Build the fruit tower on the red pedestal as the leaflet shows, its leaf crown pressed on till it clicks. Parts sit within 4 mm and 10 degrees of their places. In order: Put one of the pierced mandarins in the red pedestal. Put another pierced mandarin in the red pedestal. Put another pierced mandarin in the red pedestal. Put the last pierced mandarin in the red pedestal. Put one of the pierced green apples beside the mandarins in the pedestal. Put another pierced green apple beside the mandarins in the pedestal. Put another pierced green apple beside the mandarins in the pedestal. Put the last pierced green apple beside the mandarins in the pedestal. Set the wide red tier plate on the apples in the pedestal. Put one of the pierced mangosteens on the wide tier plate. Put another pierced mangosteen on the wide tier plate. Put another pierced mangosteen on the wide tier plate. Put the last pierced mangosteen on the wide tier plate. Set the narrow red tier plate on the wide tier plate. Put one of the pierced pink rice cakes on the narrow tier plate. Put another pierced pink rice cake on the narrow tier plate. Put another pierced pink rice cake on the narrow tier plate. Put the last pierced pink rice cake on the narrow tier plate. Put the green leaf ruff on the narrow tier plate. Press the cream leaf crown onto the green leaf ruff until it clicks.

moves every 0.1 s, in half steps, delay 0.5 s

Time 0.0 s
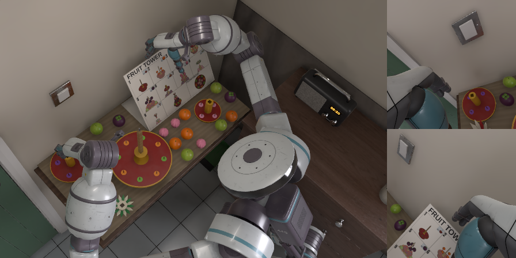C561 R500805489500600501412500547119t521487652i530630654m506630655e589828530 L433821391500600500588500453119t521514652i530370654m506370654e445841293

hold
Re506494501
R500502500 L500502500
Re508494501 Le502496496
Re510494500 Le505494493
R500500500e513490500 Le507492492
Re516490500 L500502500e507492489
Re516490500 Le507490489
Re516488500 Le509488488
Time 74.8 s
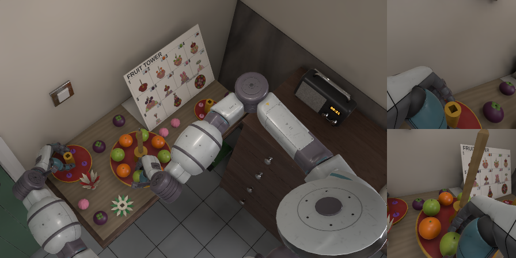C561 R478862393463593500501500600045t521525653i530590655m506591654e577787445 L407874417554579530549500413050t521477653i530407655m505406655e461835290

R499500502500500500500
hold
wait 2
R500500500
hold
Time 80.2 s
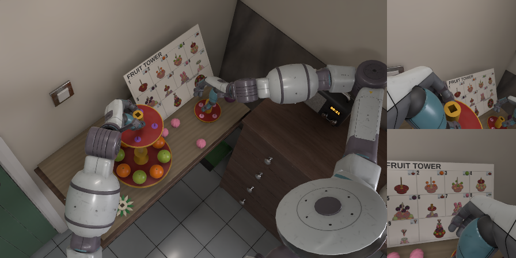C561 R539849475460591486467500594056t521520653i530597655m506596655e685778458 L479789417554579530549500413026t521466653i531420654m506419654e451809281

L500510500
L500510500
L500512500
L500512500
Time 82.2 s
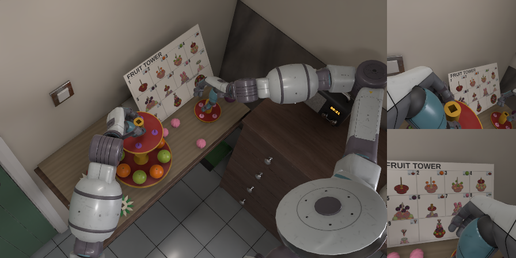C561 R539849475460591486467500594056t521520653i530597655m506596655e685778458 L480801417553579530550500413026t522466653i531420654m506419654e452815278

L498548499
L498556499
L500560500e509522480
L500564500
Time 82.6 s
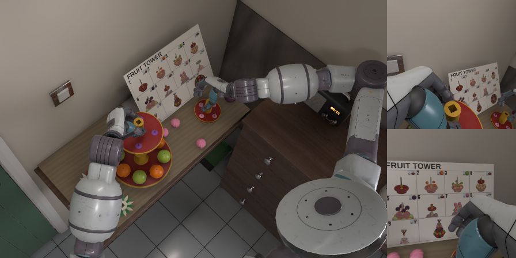C561 R539849475460591486467500594056t521520653i530597655m506596655e685778458 L480803417553579530550500413026t522466653i531420654m506419654e452817277

L500566500
R500502500 L500568500
L500562500
L500558500
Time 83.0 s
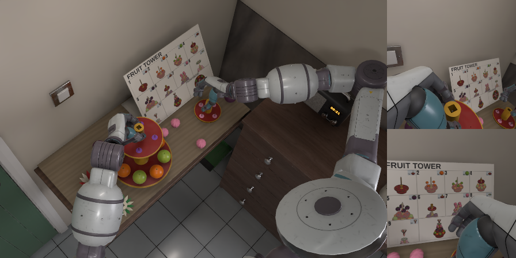C561 R539849475460591486467500594056t521520653i530597655m506596655e685778458 L480814417553579530550500413026t522466653i531420654m506419654e454822274

L500554500
L500544500
L500536500
L500520500
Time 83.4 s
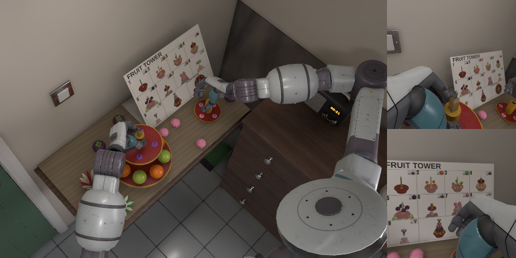C561 R539849475460591486467500594056t521520653i530597655m506596655e685778458 L480828417553579530549500413026t522466653i531420654m506419654e457828270

hold
hold
Rt500497500i500503500m500503500 Lt502487497i499508498m500504499
Rt500496500m500504500 Lt500501500i500501500m500501500
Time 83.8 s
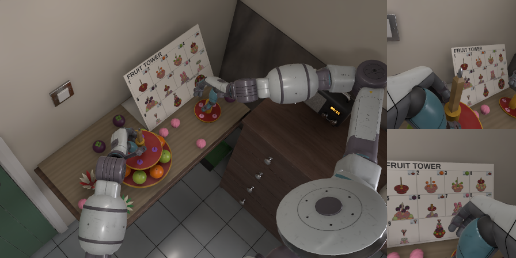C561 R539849475460591486467500594056t521520653i530597655m506596655e685778458 L480839417553579530549500413026t522466653i531420654m506419654e459832268

Li500499500m500499500
L500502500
Lt500500499i500499500m500499500
Li500499500m500498500
Lt500504500i500495500m500494500
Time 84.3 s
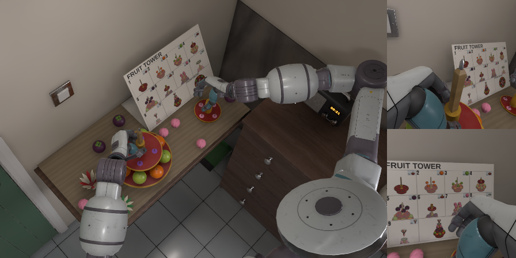C561 R539849475460591486467500594059t521518653i530598655m506598655e685778458 L480840417553579530550500413027t522467653i530419655m506419654e459833268

Lt500509501i500491500m500491500
Lt500509501i499491500m500492500
Lt500505500m500495500
hold
hold
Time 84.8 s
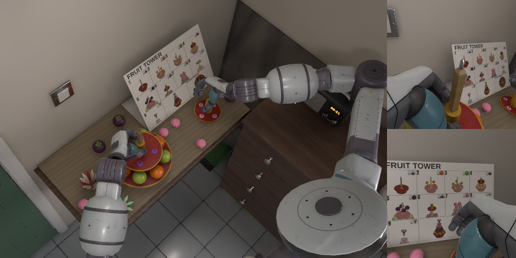C561 R539849475460591486467500594063t521516653i530599655m506600655e685778458 L480840417553579530550500413032t522469652i531417655m506416654e459833268

R497492491 L493490496
R489480473501500498500 L480472487
R476460453501498496500 L468462479e487470484
R462444431503498492500 L464462471499498502500
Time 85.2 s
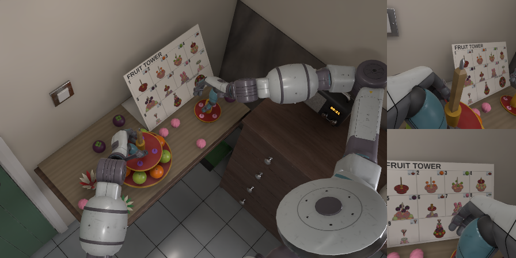C561 R539849475460591486467500594063t521516653i530599655m506600655e685778458 L480840417553579530550500413049t521477653i530408655m506408654e459833268

R450434416502498489500 L458484455497492505500
R440430409503498488500e407450520 L453516430492486512500
R432430411503498488500 L446544411489480517500
R423430414503498488500 L446554404488476518500
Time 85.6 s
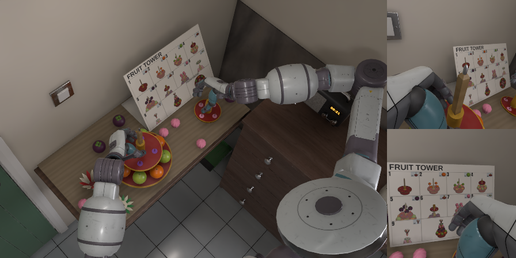C561 R537845470461591486467500594063t521516653i530599655m506600655e682777459 L476836415553579530550500413050t522477653i530407655m506407654e457830266

R413440422504498486500e365444508 L449562403486474517500
R399446432504498486500e356440500 L451562407484476516500
R386464450503498488500e351450489 L450564409484476516500
R376482470505498489500 L450566409483476515500
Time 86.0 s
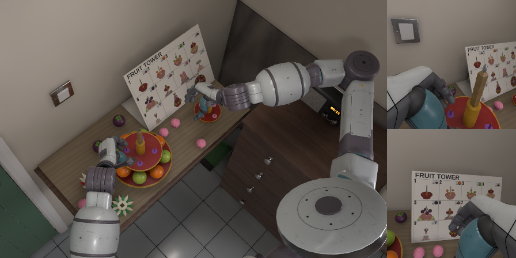C561 R525830452468594489466500594063t521516653i530599655m506600655e665768462 L466838402544585531558500418050t522477653i530407655m506407654e457824252

R375506493505500489500 L453566413480474515500
R378528517504500491500 L458566419480474515500
R388548541504498491500 L465558433484478513500
R400560556506498492500e407526476 L476546453486484510500
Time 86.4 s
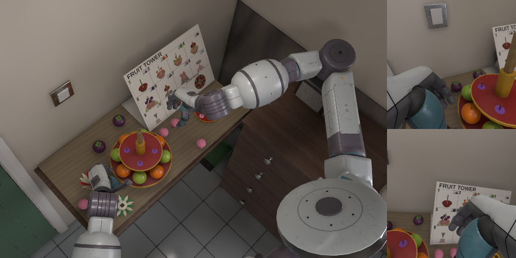C561 R505819438476597491465500594063t521516653i530599655m506600655e636757462 L455851381527592528572500430050t522477653i530407655m506407654e460820233

R412572564506500492500e413534475 L485528473488488507500
R420580569507500493500e420542475 L495512489
R428588572507498493500e427550475 L498502499
R437592573507498493500e433554474
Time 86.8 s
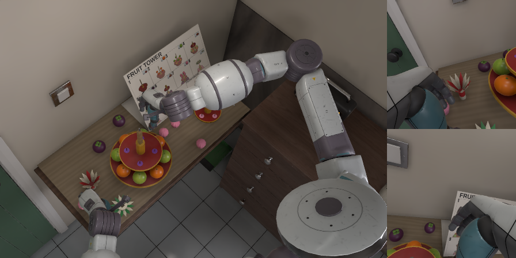C561 R482823438484598493464501593063t521516653i530599655m506600655e613756459 L446864365515597521582500443050t522477653i530407655m506407654e463817224

R447598568506500494500e439558473
R457600560506500494500
R469592549506500494500
R483580532505500496500
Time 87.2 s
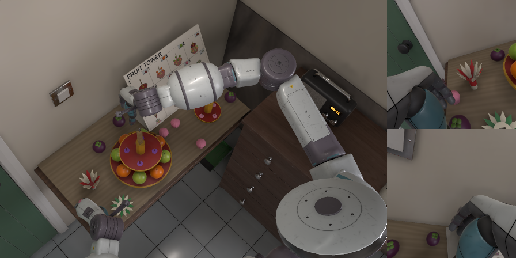C561 R462841453493600496463501593063t521516653i530599655m506600655e590765451 L443869360510598516586500449050t522477653i530407655m506407654e464817221

R495554518
R501524510
hold
hold
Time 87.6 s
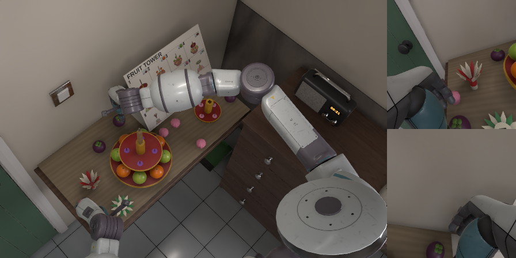C561 R453858464499600498463502593063t521516653i530599655m506600655e579774447 L443869360510598516586500449050t522477653i530407655m506407654e464817221

hold
R500502500
hold
R500502500
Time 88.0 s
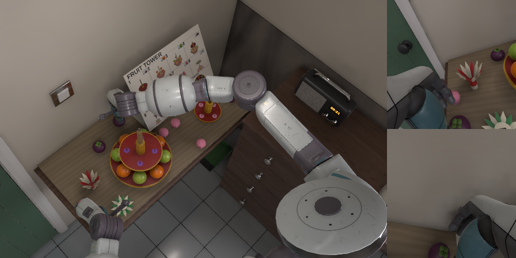C561 R451867467500600500463501593063t521516653i530599655m506600655e575782444 L443869360510598516586500449050t522477653i530407655m506407654e464817221

hold
hold
hold
R498520496
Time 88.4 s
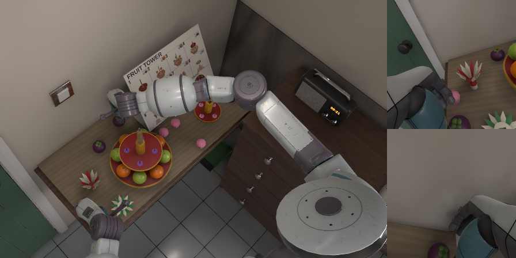C561 R451868467500600500463500593063t521516653i530599655m506600655e575782444 L443869360510598516586500449050t522477653i530407655m506407654e464817221

R498540492
R499554490
R499552494
R499544497
R500530500
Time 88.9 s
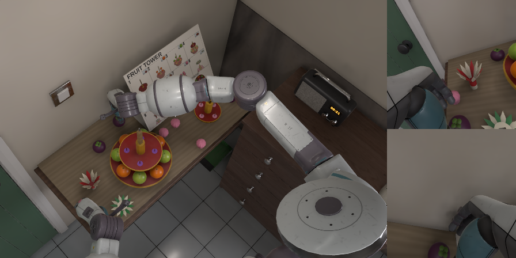C561 R451868467500600500463500593063t521516653i530599655m506600655e575782444 L443869360510598516586500449050t522477653i530407655m506407654e464817221

R500514500
R500506500
R500500500
hold
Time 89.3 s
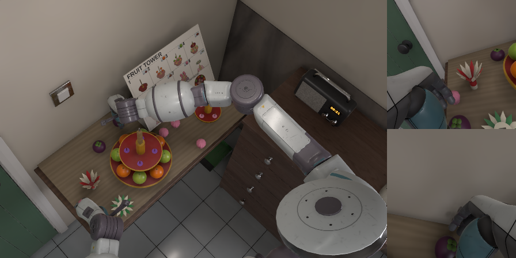C561 R451877465500600500463500593063t521516653i530599655m506600655e573787443 L443869360510598516586500449050t522477653i530407655m506407654e464817221

hold
hold
R500498500
hold
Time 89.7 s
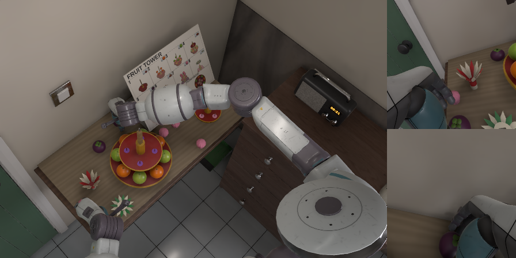C561 R451882465500600500463500593063t521516653i530599655m506600655e573790442 L443869360510598516586500449050t522477653i530407655m506407654e464817221

R500498500
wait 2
Rt501505500i500496500m500496500
Rt501508500i500493500m500493500
Rt500511500i500490500m500490500
Rt500504500i500494500m500495500
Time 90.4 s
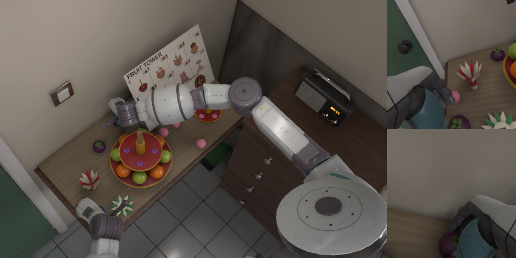C561 R451881465500600500463500593063t521516653i530599655m506600655e573789442 L443869360510598516586500449050t522477653i530407655m506407654e464817221

Rt500498500i500499500m500495500
Rt500506499i500495499m500498499
R500500500t501514498i500491498m500497499
Rt501520496i500488497m500496498
R500488500
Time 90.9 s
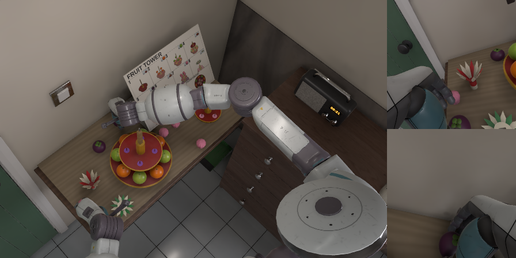C561 R451881465500600500463500593050t521522654i530592655m506592655e573789442 L443869360510598516586500449050t522477653i530407655m506407654e464817221

R500468500i499487498m500494499
R499438494500492500500t502518497
R500412486500478500500
R501392469500462500500
R506386448500450500500
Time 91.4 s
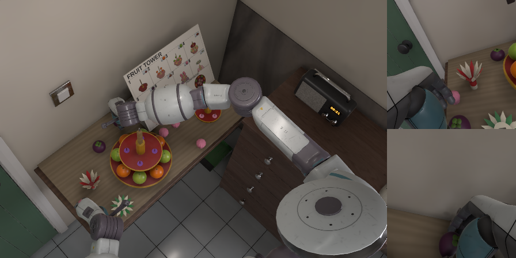C561 R451881465500600500463500593047t521524653i530591654m506591654e573789442 L443869360510598516586500449050t522477653i530407655m506407654e464817221

R512390428500440500500
R522398416497438501500
R540408411497438501500
R561416413497436501500e580454532
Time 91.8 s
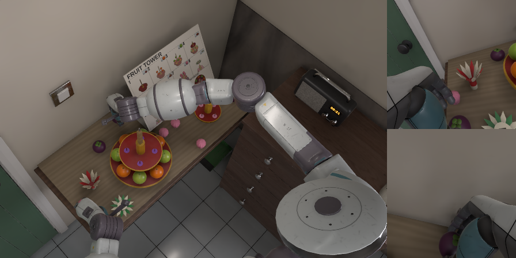C561 R451867463500600500453500588047t521524653i530591655m505591655e578779446 L443869360510598516586500449050t522477653i530407655m506407654e464817221

R578430423497436501500
R593442437497438501500
R589464456496444499500
R569486476497454498500
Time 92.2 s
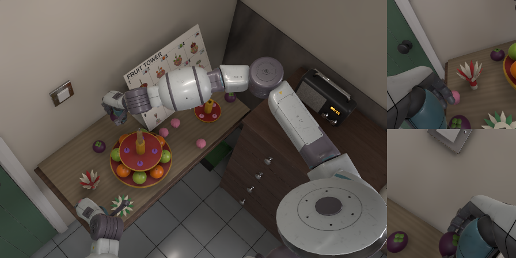C561 R454844448500600501421499561047t521524653i530591655m505591655e592767453 L443869360510598516586500449050t522477653i530407655m506407654e464817221

R543502490497468498500 L499502502500500500500
L497502501
hold
hold
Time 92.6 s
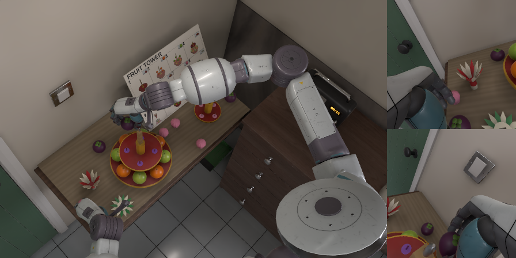C561 R471831433499600502402499520047t521524653i530591655m505591655e612762459 L443869360510598516586500449050t522477653i530407655m506407654e464817221

hold
hold
R502500501
R503502499
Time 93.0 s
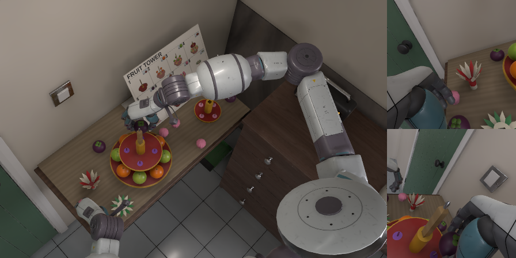C561 R479830431499600501400499501047t521524653i530591655m505591655e617764461 L443869360510598516586500449050t522477653i530407655m506407654e464817221

R503502499
hold
hold
R501518496 L504508498t500501500i500498500m500498500
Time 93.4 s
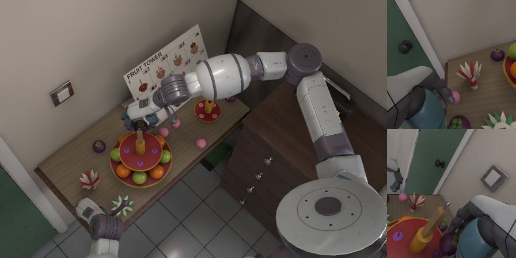C561 R479830431500600500400500501047t521524653i530591655m505591655e617764461 L443869360510598516586500449050t522477653i530407655m506407654e464817221

R499536490e497508501 L508518496t500505500i500495500m500495500
R501542491 L508530496t500506500i500494500m500494500
R499532494 L504534498
R501534498 L501544498e503508499
